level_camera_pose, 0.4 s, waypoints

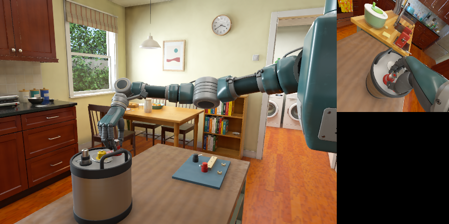R -181 267 732, 12 99 -7, -44 -1 -90, 21, tips 15 28 125, 24 65 126, 7 65 125, -10 40 66, -22 39 60. Base. Camera 1310, 0 19 98, 100 -2 0
R455567433512599493456499410021t500500500i500500500m500500500r500500500l500500500 B500500500

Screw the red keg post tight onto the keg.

R455567433512599493453499412004t501515496i499492497m499494497r500500497l501500497
